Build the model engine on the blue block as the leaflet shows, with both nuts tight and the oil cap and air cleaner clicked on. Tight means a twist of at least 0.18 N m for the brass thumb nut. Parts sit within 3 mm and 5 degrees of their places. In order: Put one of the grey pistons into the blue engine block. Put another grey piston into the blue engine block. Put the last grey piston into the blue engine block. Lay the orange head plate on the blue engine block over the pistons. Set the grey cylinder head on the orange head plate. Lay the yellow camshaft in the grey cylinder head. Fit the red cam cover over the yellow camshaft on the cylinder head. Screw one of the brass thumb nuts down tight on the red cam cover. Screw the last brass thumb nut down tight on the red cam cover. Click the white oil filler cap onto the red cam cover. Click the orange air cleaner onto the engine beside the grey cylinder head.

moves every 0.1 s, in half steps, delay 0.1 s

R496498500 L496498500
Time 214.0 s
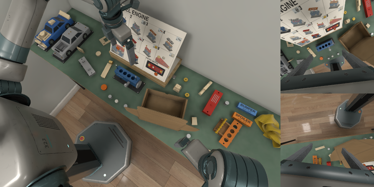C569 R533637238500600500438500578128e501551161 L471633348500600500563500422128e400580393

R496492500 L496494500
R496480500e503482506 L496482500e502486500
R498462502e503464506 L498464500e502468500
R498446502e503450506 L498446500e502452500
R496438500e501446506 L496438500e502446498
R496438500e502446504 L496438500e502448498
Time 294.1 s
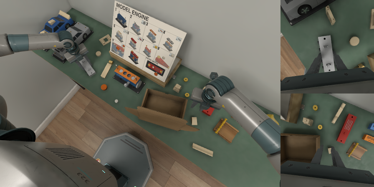C569 R563688296500600500590500456034e594605221 L392711382500600500580500560047e324610343

R631512417500546500500
R625516420500536498500
R610524429500522498500
R590530441
R562534460
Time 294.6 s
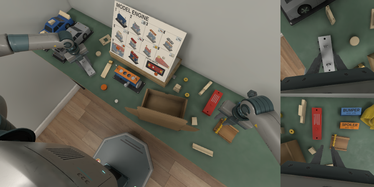C569 R590692280500600501573501432034e597604198 L392711381500600500580500560047e324610343

R537532476
R515522487
hold
hold
R498498498500502500500
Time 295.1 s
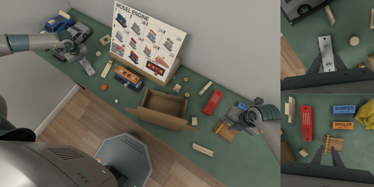C569 R597697276500600500573500432034e596605193 L392711382500600500580500560047e324610343

hold
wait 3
R498498500
R498498502 L498498498
hold
R498498500
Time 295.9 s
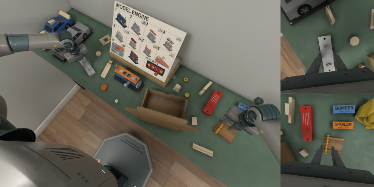C569 R596697276500600500572500431034e596605193 L392711382500600500580500560047e324610343

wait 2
R500520500500498500500 L502474496
R500540502e500510524 L511450491
R500558502500496500500e498520524 L534420479502496500500
R500558502e497520526 L560408466500492500500
R500548498e496522516 L587406453500488500500
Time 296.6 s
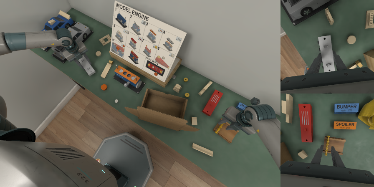C569 R596703277500600500573500432034e596607196 L394705380500600500580500560047e323608343

R500532500 L605414440500484500500
R500518498 L613422433500482500500
R498506498500500500475 L618426432498480500500e585490551
R498500498 L618430432498480500500
L619432434498480500500
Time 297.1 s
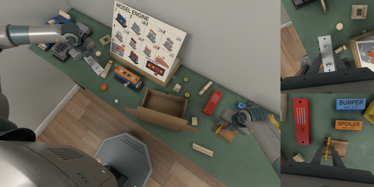C569 R596710277500600500574500432032e596610198 L417686368500600501572500569047e334605350

L625436438500480500500
L630442447500480500500
R500498498500500500495 L635452458500482500500
L632464465500486498500e637490532
L619482474500490498500
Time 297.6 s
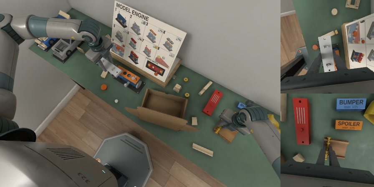C569 R596710277500600500574500433013e596610198 L445673356499600500561500580047e360603361

L601498480
L568516487
L537524492
L512520497
R496496500
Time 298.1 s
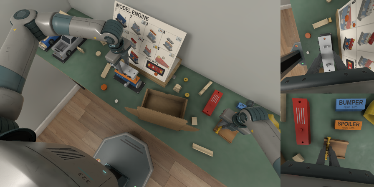C569 R597710277500600500574500433013e596610198 L465673352500600500557500582047e381604364

hold
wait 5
R496496500 L496498500
hold
hold
hold
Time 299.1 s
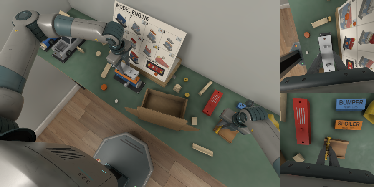C569 R596710277500600500574500433013e596610198 L466675352500600500557500582047e381605364

hold
L498500500
L498502500
L498506500
L498510500
L498512500
L498512500
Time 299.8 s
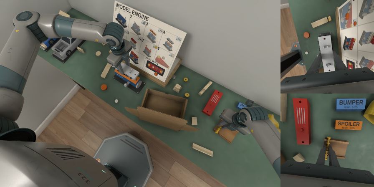C569 R596710277500600500574500433013e596610198 L466676352500600500557500582047e381605364

L498512500
L498510498
L496510498
L496510500
L496512500
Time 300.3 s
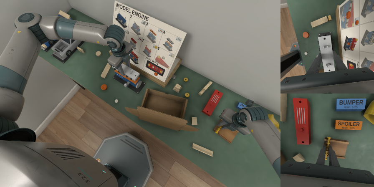C569 R596710277500600500574500433013e596610198 L466679352500600500557500582047e382607364

L498512500
L498512498
L498512498
L498512498
L498512500
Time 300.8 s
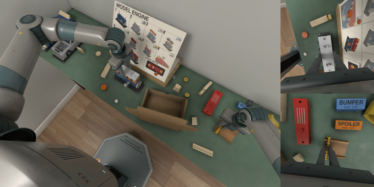C569 R596710277500600500574500433013e596610198 L466682352500600500557500582047e382609364

L498512500
L496512500
L496510500
L496510500
L498512500
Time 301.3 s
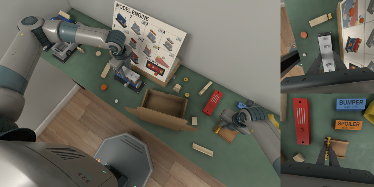C569 R596710277500600500574500433013e596610198 L466685353500600500557500582047e382610363

L498512498
L498512498
L496510498
L496508500
hold
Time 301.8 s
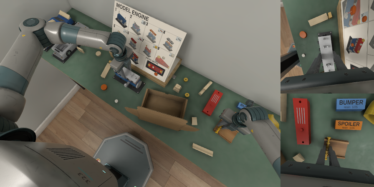C569 R596710277500600500574500433013e596610198 L466688352500600500557500582047e382612363

hold
hold
L498500500500500500517
hold
hold
hold
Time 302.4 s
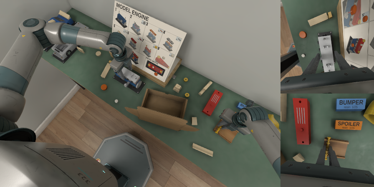C569 R596710277500600500574500433013e596610198 L466688353500600500557500582064e381612363

hold
hold
R483478506 L487478505
R466460519 L474460515
R434442537500498498500 L446444539
R404436554500494500500 L418442558
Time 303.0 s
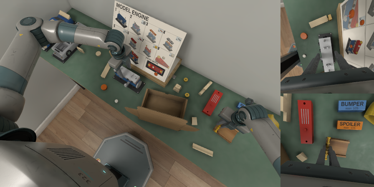C569 R593706279500600500574500432013e596609198 L464684354500600500557500582064e380611363

R382436568500482500500 L396446576
R372438575500468500500e493488592 L385454585e395462485
R366444575500454500500e487486605 L378464588e396466479
R366444575500446500500 L378468590
R366448575500438502500 L378472590
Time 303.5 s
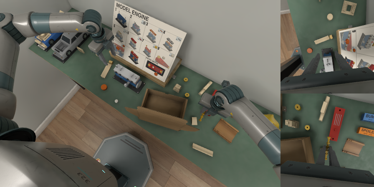C569 R567693294501600500586500449013e595606213 L440674372501600500557500582064e358603361

R366448575500434502500 L380470592
R364450574500430502500 L382464592
R364450574500426500500e450478632 L384460593
R364454574500424500500 L388458591
R364456574500424500500 L393460588
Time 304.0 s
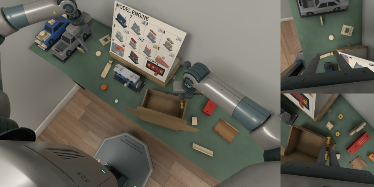C569 R538682311500600500600500500013e588603239 L414667392501600500557500582064e339598354

R362460574500426502500 L405470579
R362464574500426502500 L421482566e488486495
R363468576502428502500 L447502545
R363474576502432500500 L469514527
R362480576502438500500 L487514511
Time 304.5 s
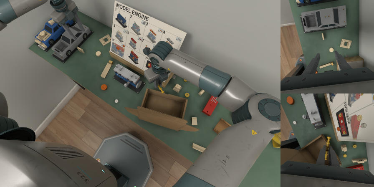C569 R507674328500600499584500554013e571599267 L396664408501600499557500582064e333595350

R362486576502446500500 L496508502
R363494576502454500500
R368504575502466502500
R383516566502478502500
R402524556 L500496496
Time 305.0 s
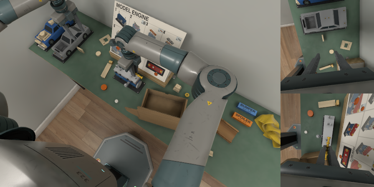C569 R477673346500600499559501580013e544599289 L395666409500600500557500582064e333596350

R436532538
R464532520
R485524507
hold
hold
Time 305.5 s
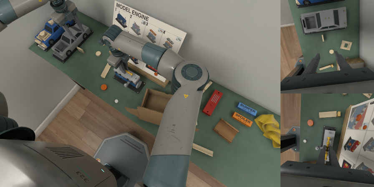C569 R465679352500600500557500582013e529603296 L395665409500600500557500582064e332596350

hold
hold
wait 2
R504498496 L505496494
hold
R504498496
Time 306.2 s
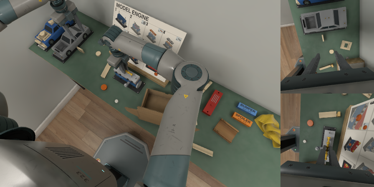C569 R465680352500600500557500582013e529603296 L395665409500600500557500582064e332596350

L502496496
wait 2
R500498496
R500500496
R500502498
R500506498
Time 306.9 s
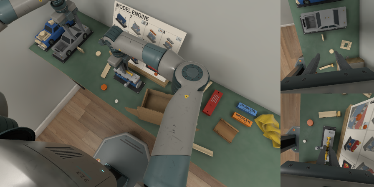C569 R465680352500600500557500582013e529603296 L396665408500600500557500582064e333596350

R500508498
R500510496
R500510496
R500510496
R500510496
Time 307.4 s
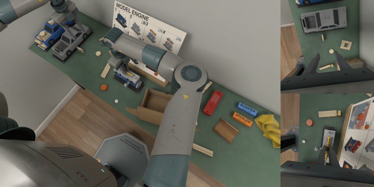C569 R465682352500600500557500582013e529605296 L396665408500600500557500582064e333596350

R500510496
R500508496
hold
hold
hold
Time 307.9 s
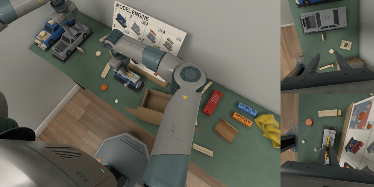C569 R465684352500600500557500582013e529606296 L396665408500600500557500582064e333596350

R500498498500500498515
hold
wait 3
R502498496
hold
hold
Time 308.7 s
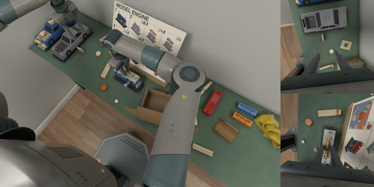C569 R465684352501600500557500582028e528606296 L396665408500600500557500582064e333596350

hold
R515482489
R534468481500498502500
R568458467500492502500
R599460454500484500540
R624468444500472500500e611472441
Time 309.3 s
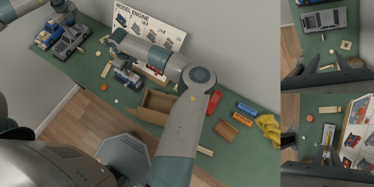C569 R473679349500600500555500583031e535603294 L395665408500600500557500582064e333596350

R637478440500460500500e614476431
R643490438500450500500
R645500440498442500500
R645508442498436500500
R644514444498432500500
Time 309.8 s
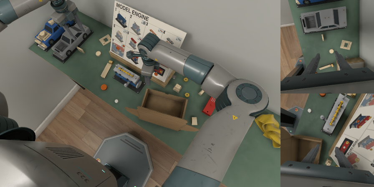C569 R503677337500600501523499597068e560599278 L396665408500600500557500582064e333596350

R644520446498430500500
R644524448500428500500
R644526450500426500500
R646528453500426498500
R648528453500430498500e549498419
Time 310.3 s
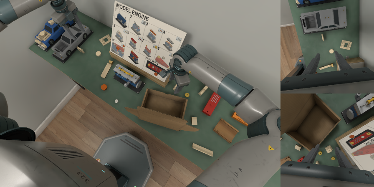C569 R535682326499600500470499595068e579600257 L396665408500600500557500582064e333596350

R648526453500432498500e542500422
R647522455500438500500e536504427
R647522457500442500500e529508433
R645522457500452498500e524506438
R639524458500460498500
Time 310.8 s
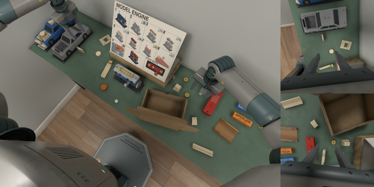C569 R567687317499600500429499570068e589600238 L396665408500600500557500582064e333596350

R620530462500474498500
R599534472
R566536481
R539534488
R517522494
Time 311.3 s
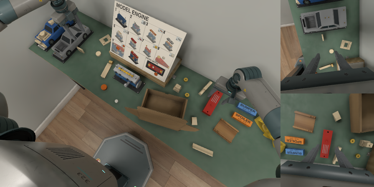C569 R590695311500600500419500559068e592603228 L396665408500600500557500582064e333596350

hold
R500500498
hold
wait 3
R498498500
hold
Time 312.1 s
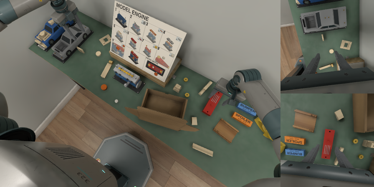C569 R592697310500600500419500559068e592605228 L396665408500600500557500582064e333596350

hold
hold
R498518498
R498540496
R498558496
R500562498
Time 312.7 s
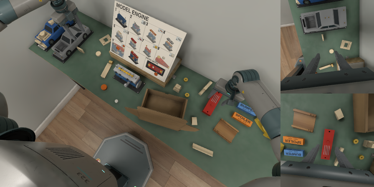C569 R591700311500600500419500559068e591606229 L396665408500600500557500582064e333596350

R500550498
R498534498
R498516498
hold
hold
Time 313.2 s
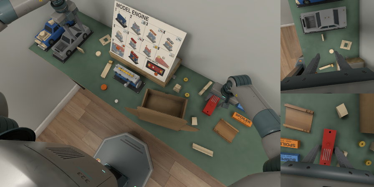C569 R591710311500600500419500559068e590611231 L396665408500600500557500582064e333596350

hold
R500498498500500500460
R500498498500500500460
R500498498500500500460
R500498498500500500490
R500498498500500500490
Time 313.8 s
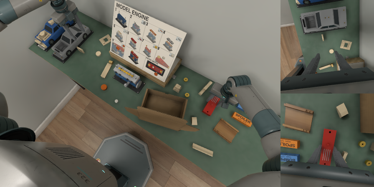C569 R591710311500600500419500559047e590612231 L396665408500600500557500582064e333596350

R500498498500500500490
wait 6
R494472497
R486442499500502500500
R459408504500510500500
R429394507500520500500e505448509
R396398515500534500500e500448520
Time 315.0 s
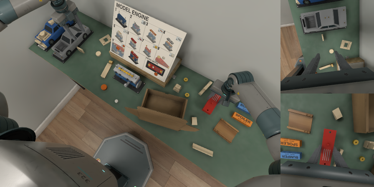C569 R587700311501600500421500562047e591608229 L396665408500600500557500582064e333596350

R373412521500544502500
R356430530500554502500
R349442537500562502500
R349454543500568502500
R350460549500572502500
